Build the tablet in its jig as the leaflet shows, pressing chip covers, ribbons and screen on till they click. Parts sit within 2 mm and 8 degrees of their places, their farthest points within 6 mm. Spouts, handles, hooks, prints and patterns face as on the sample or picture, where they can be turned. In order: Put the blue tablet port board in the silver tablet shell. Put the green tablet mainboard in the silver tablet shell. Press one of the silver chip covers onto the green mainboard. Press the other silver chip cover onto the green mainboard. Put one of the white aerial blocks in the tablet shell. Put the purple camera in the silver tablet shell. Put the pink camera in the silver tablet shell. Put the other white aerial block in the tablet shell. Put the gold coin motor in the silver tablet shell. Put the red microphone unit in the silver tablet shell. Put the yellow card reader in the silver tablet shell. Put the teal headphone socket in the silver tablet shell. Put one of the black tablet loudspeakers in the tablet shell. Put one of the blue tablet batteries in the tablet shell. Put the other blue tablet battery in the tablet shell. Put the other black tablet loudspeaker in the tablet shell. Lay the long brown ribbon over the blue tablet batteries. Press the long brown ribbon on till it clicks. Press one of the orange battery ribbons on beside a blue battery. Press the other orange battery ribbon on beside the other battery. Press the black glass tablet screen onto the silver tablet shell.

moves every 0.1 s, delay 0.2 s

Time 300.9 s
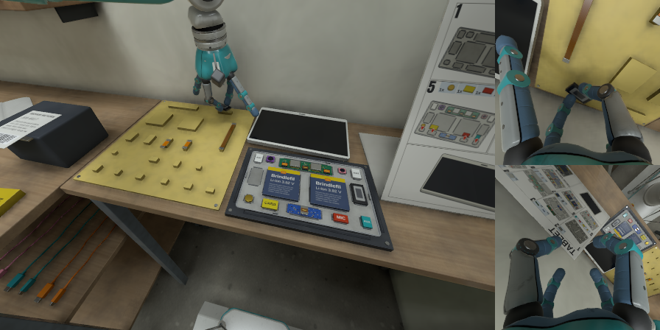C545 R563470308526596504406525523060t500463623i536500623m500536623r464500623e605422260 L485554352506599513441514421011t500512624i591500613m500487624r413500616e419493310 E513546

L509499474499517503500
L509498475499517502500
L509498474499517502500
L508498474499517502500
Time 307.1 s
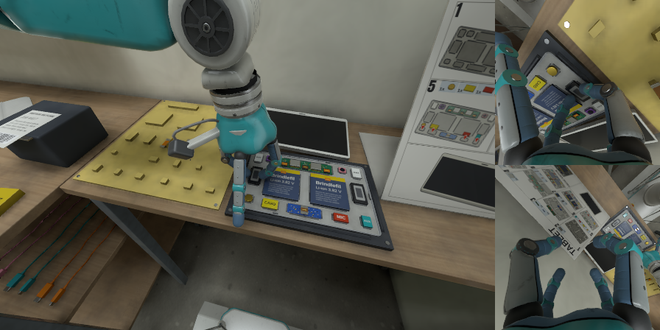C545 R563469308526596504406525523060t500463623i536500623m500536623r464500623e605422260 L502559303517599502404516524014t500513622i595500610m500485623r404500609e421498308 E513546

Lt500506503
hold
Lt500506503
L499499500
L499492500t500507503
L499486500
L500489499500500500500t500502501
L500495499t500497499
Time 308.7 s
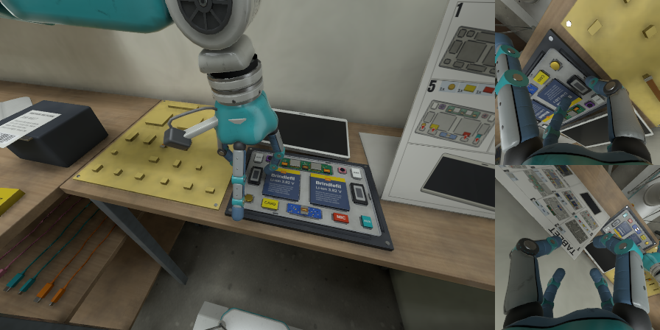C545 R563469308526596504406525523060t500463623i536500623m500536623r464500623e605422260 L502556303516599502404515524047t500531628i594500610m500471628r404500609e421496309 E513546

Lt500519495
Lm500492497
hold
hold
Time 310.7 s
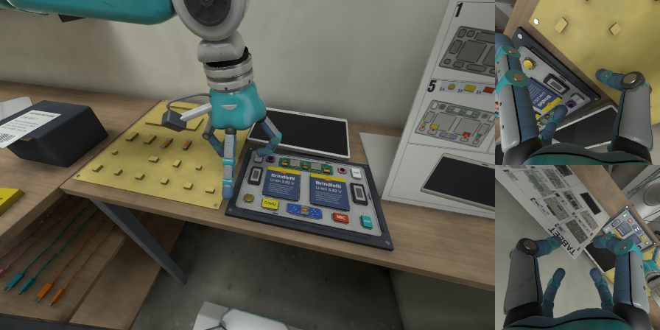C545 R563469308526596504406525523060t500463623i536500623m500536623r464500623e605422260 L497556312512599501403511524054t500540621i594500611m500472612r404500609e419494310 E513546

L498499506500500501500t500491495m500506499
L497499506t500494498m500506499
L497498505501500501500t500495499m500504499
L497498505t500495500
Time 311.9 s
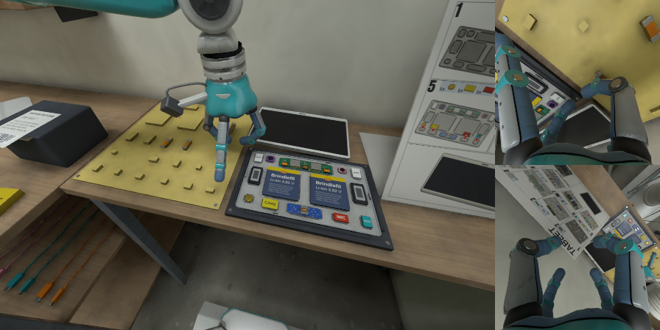C545 R563469308526596504406525523060t500463623i536500623m500536623r464500623e605422260 L494557320508600501403507524015t500515611i594500611m500487611r404500609e419492310 E513546

L497499505500500501500t500496499i501500499m500503498r501500501
L497500505500500501500t500500501i503500497m500497502r499500499
L497500505500500501500m500497502r497500497
L498499505r498500498
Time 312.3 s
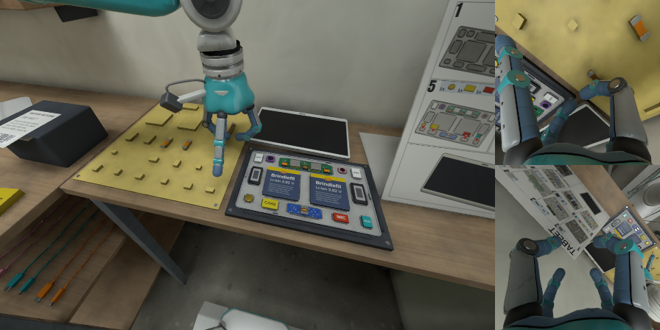C545 R563469308526596504406525523060t500463623i536500623m500536623r464500623e605422260 L492557322506600501403506524009t500512610i592500612m500490609r406500611e419492310 E513546

L498499505500500501500t500500501r498500498
L497499505r497500497
L497500505500500501500r497500497
L497500506e502495502
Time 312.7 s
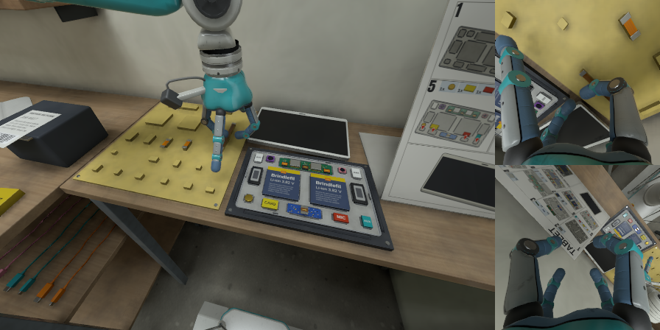C545 R563469308526596504406525523060t500463623i536500623m500536623r464500623e605422260 L491557325505600501403504524013t500513611i592500612m500487611r406500610e419491310 E513546

L497500505500500501500r498500498e502495502
L497499505e501499501
L497500505500500501500
L497500505
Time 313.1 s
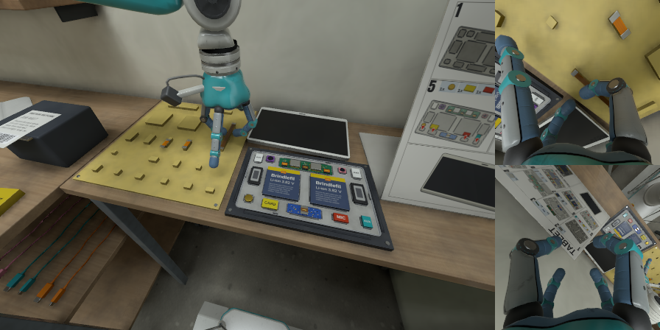C545 R563470308526596504406525523060t500463623i536500623m500536623r464500623e605422260 L490558328503600501403503524013t500513611i592500612m500487611r406500610e419490311 E513546

L497500505500500501500
L497501505
L497501504500500501500
L498502504
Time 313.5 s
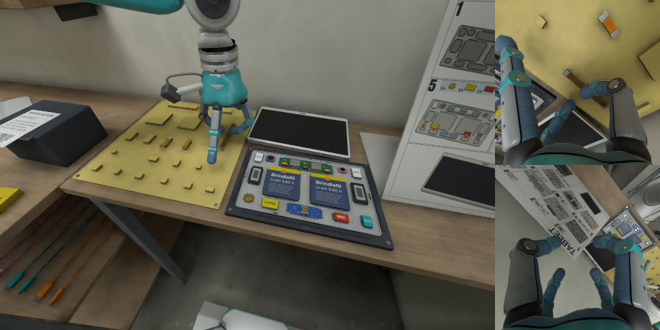C545 R563469308526596504406525523060t500463623i536500623m500536623r464500623e605422260 L489558330502600501403502523013t500513611i592500612m500487611r406500611e419490311 E513546

L498503503500500501500
L498503502
L499501501
hold
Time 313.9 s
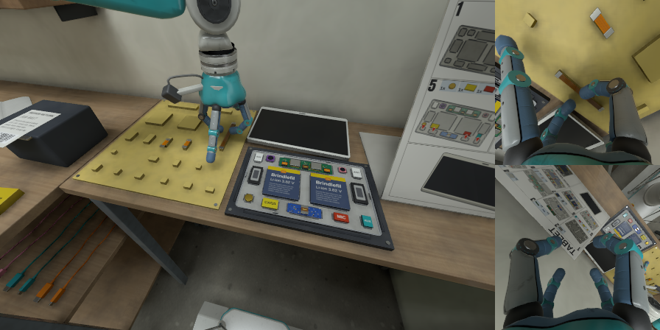C545 R563469308526596504406525523060t500463623i536500623m500536623r464500623e605422260 L488560332501600500403501523013t500513611i592500612m500487611r406500611e420490311 E513546

hold
L500503499501500501500
L500506499
L500505499500500500500
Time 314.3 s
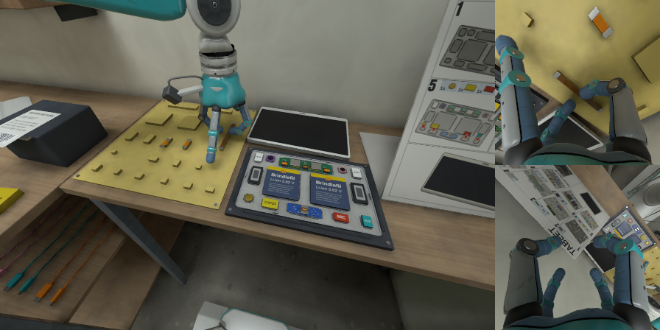C545 R563469308526596504406525523060t500463623i536500623m500536623r464500623e605422260 L488560333501600501403500523013t500513611i592500612m500487611r406500611e420490311 E513546

L500502500
L500500499
L500499499
hold
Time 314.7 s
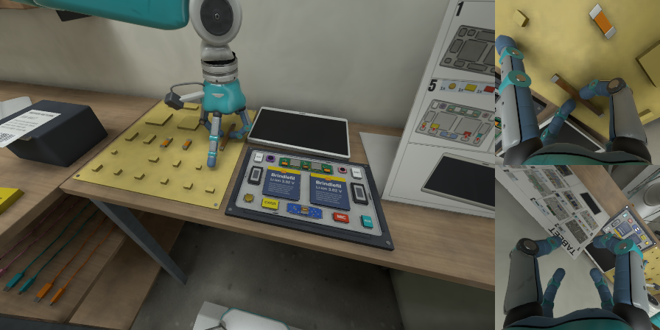C545 R563469308526596504406525523060t500463623i536500623m500536623r464500623e605422260 L488563333500600501403500523013t500513611i592500612m500487611r406500611e421492311 E513546

Lt500496500i505500496m500504500
Lt500495500m500505500
Lt500495500
Lt500495500m500505500
Lt500495500m500505500
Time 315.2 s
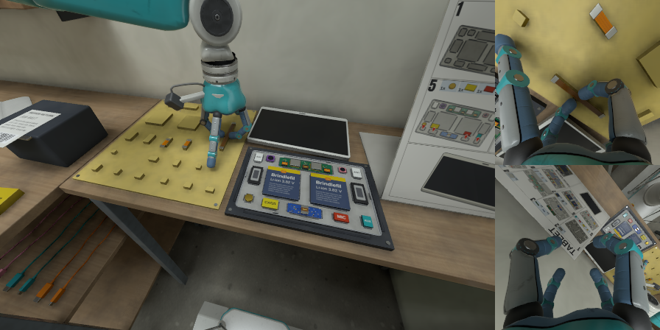C545 R563469308526596504406525523060t500463623i536500623m500536623r464500623e605422260 L488563333500600501403500524007t500510611i594500611m500489611r406500611e421492311 E513546

Lt500499499m500501499
Lt500499497i499500501m500503497r499500499
Lt500499497i498500502
Lr501500500
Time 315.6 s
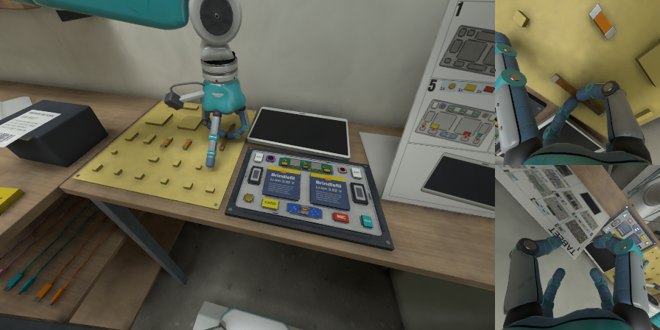C545 R563469308526596505406525523060t500463623i536500623m500536623r464500623e605422260 L488563333500600501403500523003t500507613i596500609m500491613r406500611e421491311 E513546

Lt500498499i498500502m500502498
hold
L500497499
L501491498
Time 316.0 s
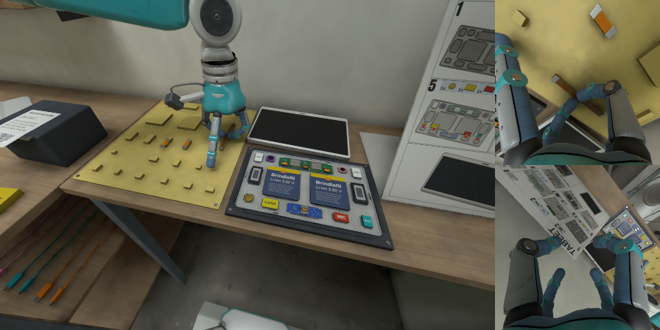C545 R563469308526596504406525523060t500463623i536500623m500536623r464500623e605422260 L488563333500600501403500523003t500508611i594500611m500492611r409500613e421492311 E513546

L504484495
L515485483
L527490471
L534494463
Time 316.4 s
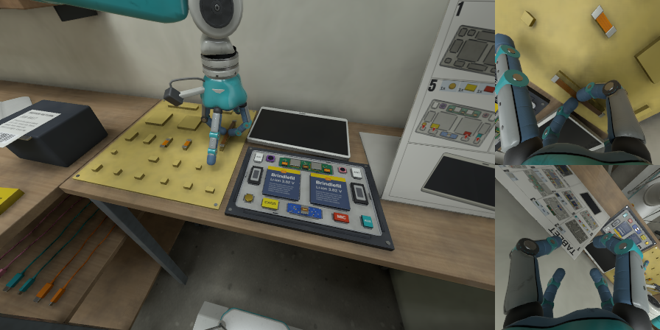C545 R563469308526596504406525523060t500463623i536500623m500536623r464500623e605422260 L488559332500600501403500524003t500508611i593500611m500491611r411500614e421490311 E513546

L537497461
L538498460
L537499460
L536501461
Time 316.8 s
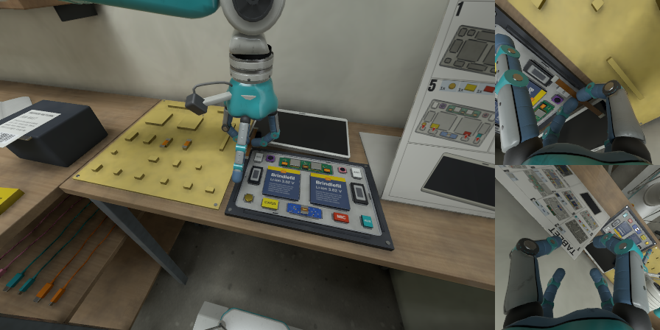C545 R563469308526596504406525523060t500463623i536500623m500536623r464500623e605422260 L502557317500600501403500524003t500508611i593500611m500491611r411500615e431492311 E513546

L533502464
L525505473
L516508483
L507505492
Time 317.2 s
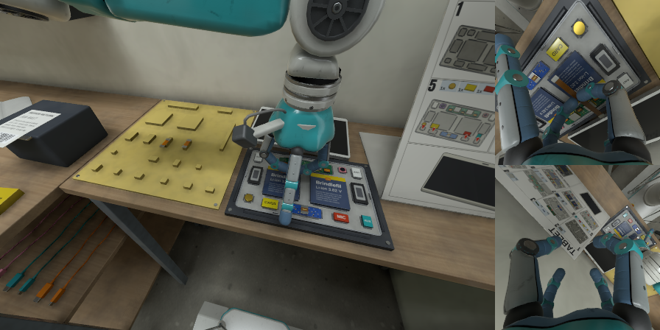C545 R563469308526596504406525523060t500463623i536500623m500536623r464500623e605422260 L518558301500600501403500524003t500508611i593500611m500491611r411500615e447495308 E513546

hold
hold
L499499499
hold
L500500499
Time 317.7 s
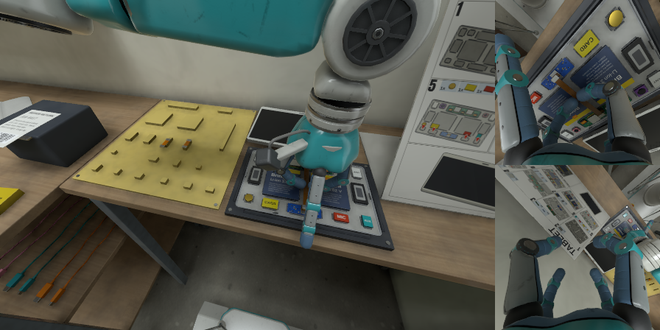C545 R563469308526596504406525523060t500463623i536500623m500536623r464500623e605422260 L523560296500600501403500524003t500508611i593500611m500491611r411500615e452497305 E513546

L500501500499500500500
L500502500
L499501499e500498500
L499501499
hold
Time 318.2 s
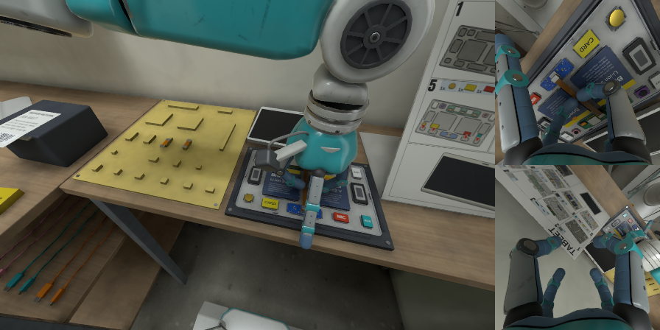C545 R563469308526596504406525523060t500463623i536500623m500536623r464500623e605422260 L523561296500600500403500524003t500508611i593500611m500491611r411500615e451498305 E513546

L500499499
hold
hold
hold
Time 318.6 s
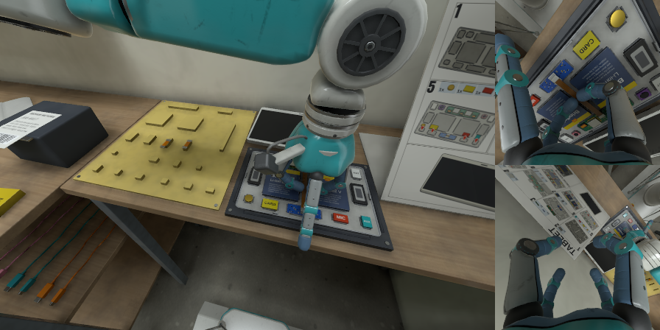C545 R563470308526596504406525523060t500463623i536500623m500536623r464500623e605422260 L522562296500600500403500524003t500508611i593500611m500491611r411500615e451498305 E513546

Lt500499499m500501499r498500499
Lt500500499m500501500r499500500
Lt500502500m500498500
Lt500503500m500497500
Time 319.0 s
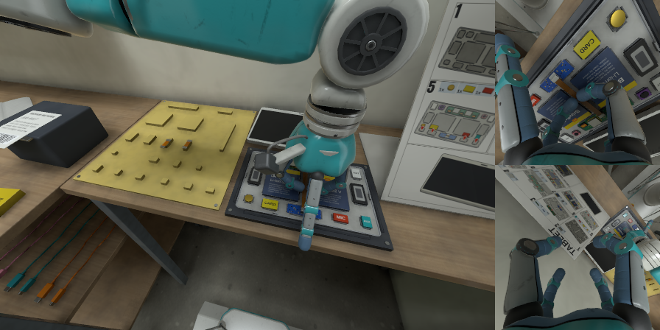C545 R563470308526596504406525523060t500463623i536500623m500536623r464500623e605422260 L522562296500600500403500524003t500508611i593500611m500491611r411500615e452498305 E513546

Lt500505500i501500500m500496500r499500499
Lt500504500i502500498r495500496
Lr496500497
Li503500497
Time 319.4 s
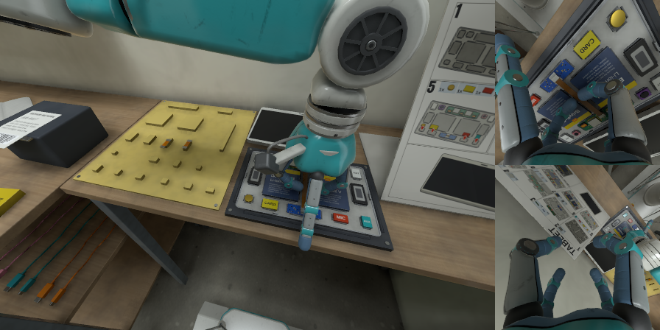C545 R563470308526596504406525523060t500463623i536500623m500536623r464500623e605422260 L522562296500600500403500524008t500511611i593500611m500489611r412500615e452498305 E513546

Lr496500497
Lr496500497
hold
Lr497500497
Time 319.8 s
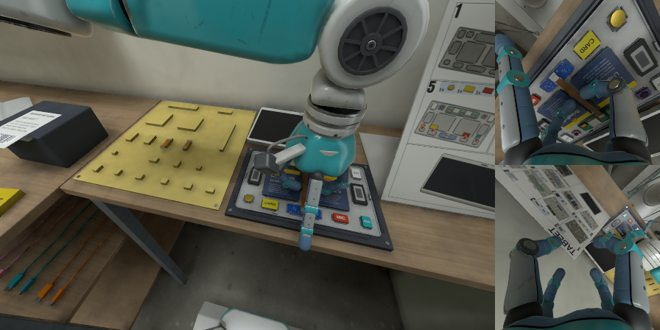C545 R563470308526596504406525523060t500463623i536500623m500536623r464500623e605422260 L522562296500600500403500524012t500513611i593500611m500487611r408500612e452498305 E513546

hold
L500496499
L500491499
L500486500
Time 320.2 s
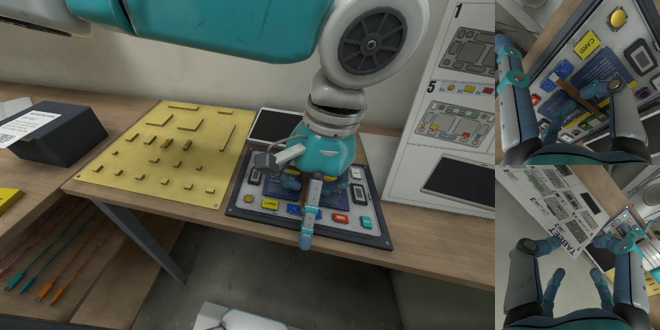C545 R563470308526596504406525523060t500463623i536500623m500536623r464500623e605422260 L522562296500600500403500524013t500513611i593500611m500487611r405500609e452498305 E513546

L500484500
L500487499
L500493499
hold
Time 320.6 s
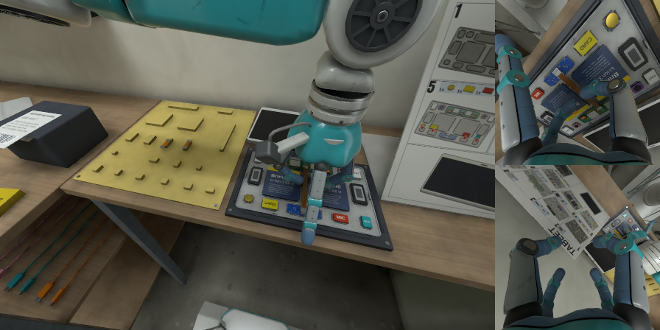C545 R563470308526596504406525523060t500463623i536500623m500536623r464500623e605422260 L523558296500600500403500523013t500513611i593500611m500487611r404500609e451495306 E513546

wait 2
Lt500502502m500497502
Lt500515510m500485510
Lt500534515m500463515
Lt500547511m500452511
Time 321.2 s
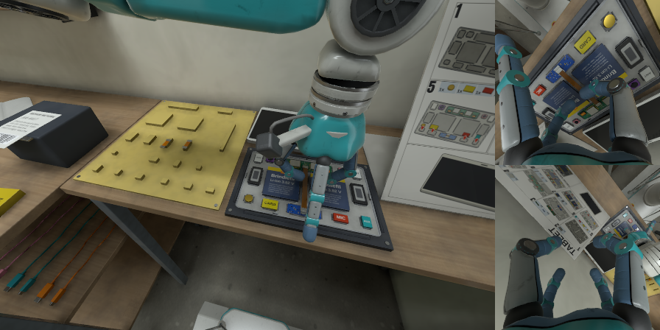C545 R563470308526596504406525523060t500463623i536500623m500536623r464500623e605422260 L523556296500600500403500523013t500513611i593500611m500487611r404500608e451495307 E513546

Lt500544503m500456503
Lt500529497m500470497
hold
hold
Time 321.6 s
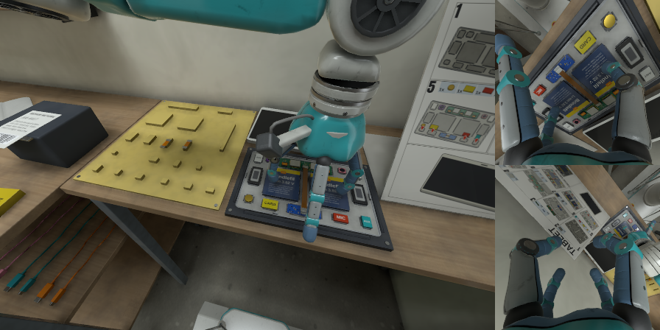C545 R563470308526596504406525523060t500463623i536500623m500536623r464500623e605422260 L523556296500600500403500524102t500558626i593500611m500443626r404500608e451495307 E513546

hold
Lt500501500
Lm500499500
L500498500500497500500t500490500m500508500
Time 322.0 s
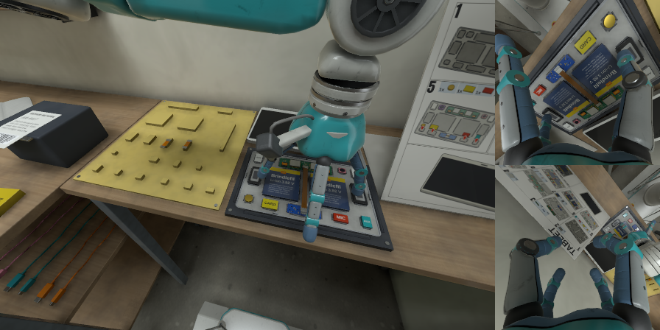C545 R563470308526596504406525523060t500463623i536500623m500536623r464500623e605422260 L523556296500600500403500524126t500572623i593500611m500428623r404500608e451495307 E513546

L500498501500491500500t500487500m500512500
L500499502500487500500t500488500m500512500
L500499503499486500500t500492500m500510500
L501499503499486500500t500494500m500511500
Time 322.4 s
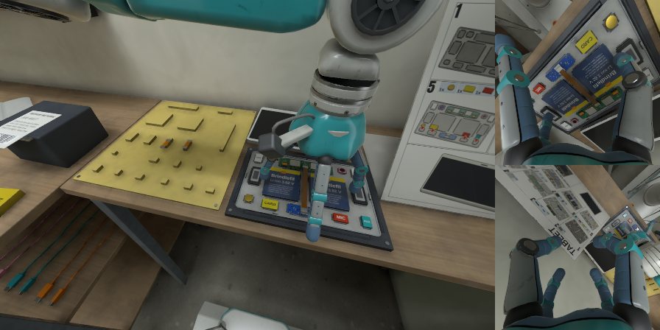C545 R563470308526596504406525523060t500463623i536500623m500536623r464500623e605422260 L523556297500600500402500517116t500564624i593500611m500435624r404500608e451495306 E513546

L501499502500486501500t500495500m500511500
L501498502500486501500t500495500m500511500
L500498503500486500500t500494500m500511500
L500499503500487500500t500493500m500511500
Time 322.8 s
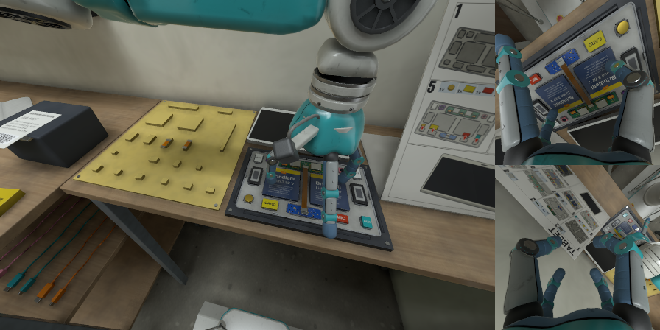C545 R563470308526596504406525523060t500463623i536500623m500536623r464500623e605422260 L523556298500600499400500496094t500555623i593500611m500447624r404500608e451497306 E513546

L500499503500487501500t500492500m500512500
L501499502499486501500t500492500m500512500
L501499502499486500500t500492500m500507500
L501498502500486500500t500490500m500506500
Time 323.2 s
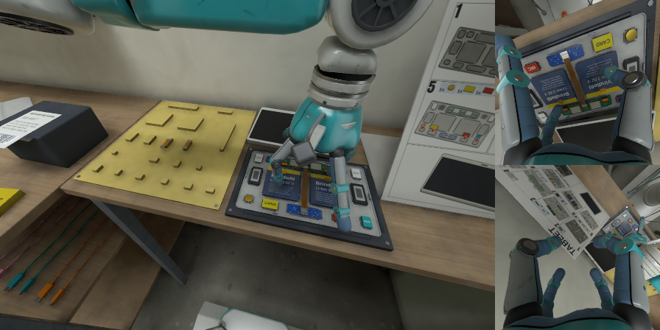C545 R563470308526596504406525523060t500463623i536500623m500536623r464500623e605422260 L523556299499600498403499475075t500548623i593500611m500460624r404500608e452498305 E513546

L501498503500487501500t500488500m500504500
L501499503500487501500t500498500m500505499
L501499502500486500500t500495498i502500499m500511497r502500502
L500498502500486500500t500498499i503500497m500502499r499500500
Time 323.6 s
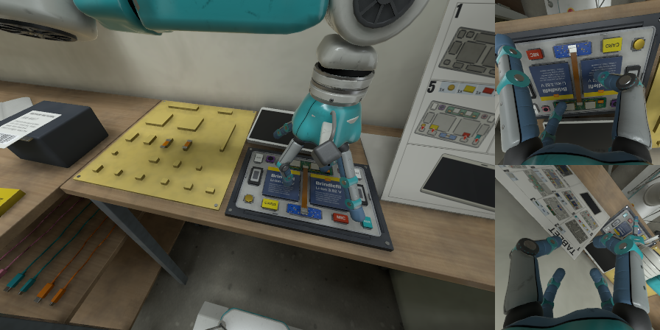C545 R563470308526596504406525523060t500463623i536500623m500536623r464500623e605422260 L524556301499600497410498456055t500536624i593500611m500468624r404500608e452499305 E513546

L500498502499486501500t500492498i502500498m500506498r501500501
L501499503499486501500t500498501i502500498m500496501r499500499e501499500
L501499503500487501500t500499500m500501500r501500500
L500499503500487501500t500500501m500495501r498500498
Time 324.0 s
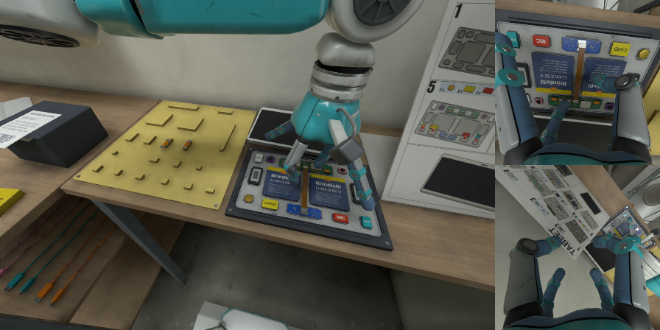C545 R563470308526596504406525523060t500463623i536500623m500536623r464500623e605422260 L524556302499600496422497437044t500531622i595500610m500474622r404500609e452500304 E513546

L500499502500486500500m500497501r497500497
L500499502500486500500r497500497
L500499502500487501500r497500497
L501499502500487501500r497500497
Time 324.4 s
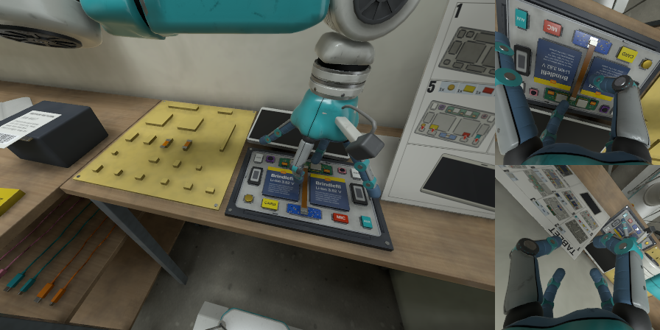C545 R563470308526596504406525523060t500463623i536500623m500536623r464500623e605422260 L524556304499600495437496423045t500530623i596500609m500472623r406500611e453500304 E513546

L501500502500486501500
L501500502500486501500
L501500502500487501500
L500501502500487501500
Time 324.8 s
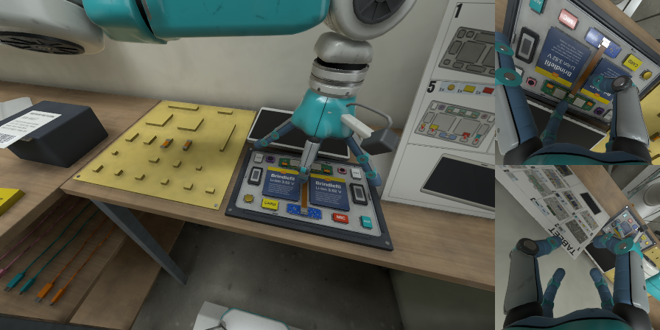C545 R563470308526596504406525523060t500463623i536500623m500536623r464500623e605422260 L525556305499600495454495411045t500529623i596500609m500471623r407500611e453501303 E513546

L500501501500488501500
L500501500500491500500
L500502500500496500500
hold
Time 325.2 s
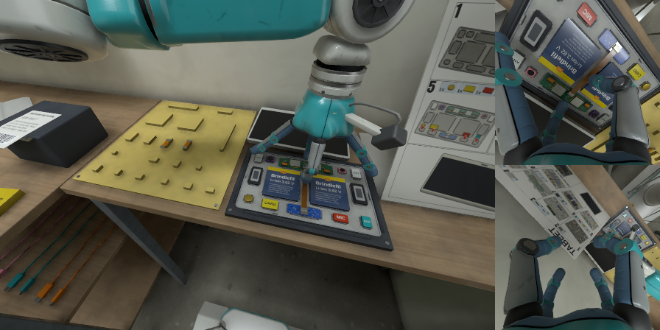C545 R563470308526596504406525523060t500463623i536500623m500536623r464500623e605422260 L525557306498600494473494404045t500529623i596500609m500471623r407500611e454503302 E513546

L500500499
hold
hold
hold
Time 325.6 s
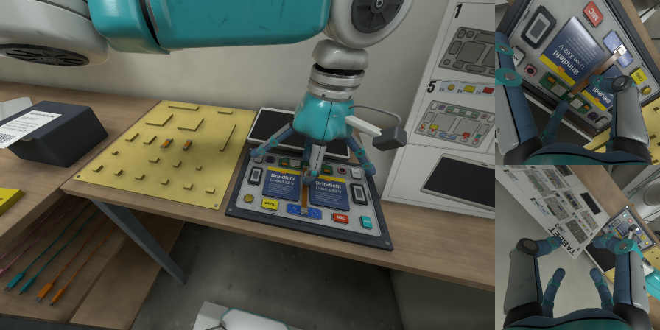C545 R563470308526596504406525523060t500463623i536500623m500536623r464500623e605422260 L525558306498600494477494403045t500529623i596500609m500471623r407500611e454503302 E513546

L500500499
L500502499
L500502499
L500502500
L499503500
L499504499
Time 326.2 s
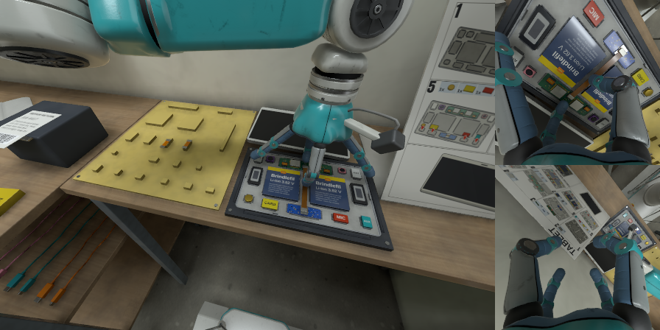C545 R563470308526596504406525523060t500463623i536500623m500536623r464500623e605422260 L525559306498600494476494403045t500529623i596500609m500471623r407500611e454504301 E513546

L498506499
L498509499m500498501
L498511499
L497514499
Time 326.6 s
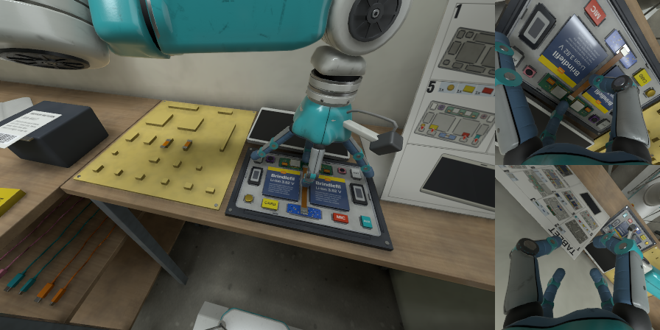C545 R563470308526596505406525523060t500463623i536500623m500536623r464500623e605422260 L525560306499600495476494403045t500530623i596500609m500471622r407500611e454504301 E513546

L497516499m500497503
L496518498m500496504
Lt500497500m500495505
Lt500496500m500494506
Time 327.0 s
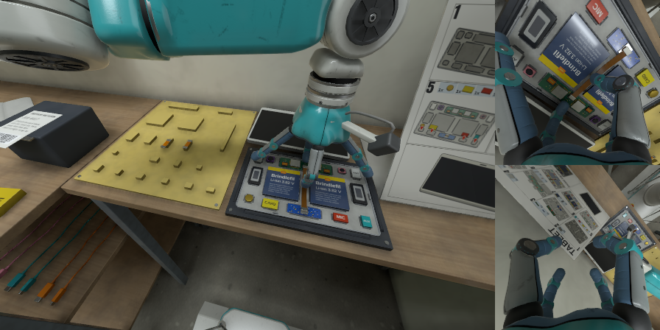C545 R563470308526596505406525523060t500463623i536500623m500536623r464500623e605422260 L525560307500600495476495403046t500532623i596500609m500473620r407500611e454504302 E513546

Lm500493507
Lt500495500m500492507
L496517498
L497512498t500494500m500491507
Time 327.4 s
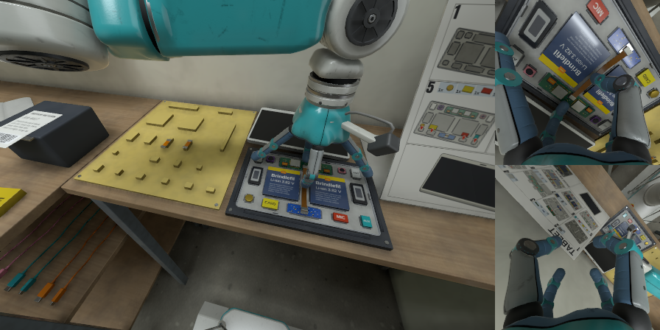C545 R563470308526596505406525523060t500463623i536500623m500536623r464500623e605422261 L525560307500600496476496403046t500532623i596500609m500473620r407500611e454504302 E513546

L498506498m500490507
L499502498m500490506
L499500499
L499500499t500501500m500490503
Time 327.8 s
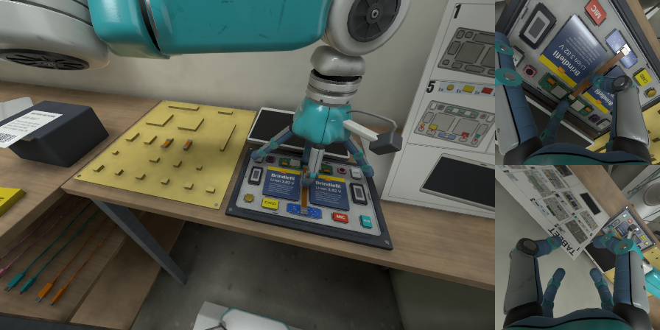C545 R563470308526596505406525523060t500463623i536500623m500536623r464500623e605422260 L525560307499600495476495403045t500530624i596500609m500472624r407500611e454504302 E513546

L499500499t500503500m500490502
L500498500m500490501
L500497500m500492500
L500497500t500501500m500495499
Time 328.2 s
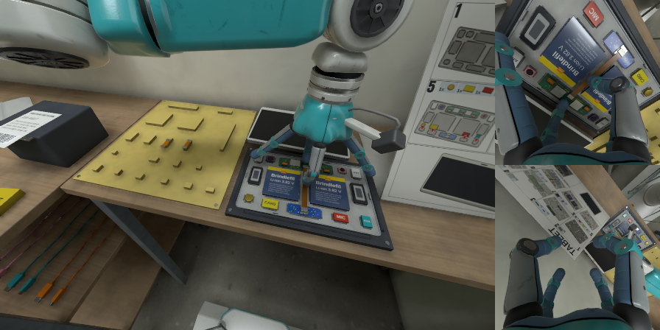C545 R563469308526596505406525523060t500463623i536500623m500536623r464500623e605422260 L525559306499600495476495403045t500528623i596500609m500470626r407500611e454504302 E513546

Lm500501498
Lm500506497
Lm500507498
L498498499500501500500t500495500m500509498r497500497
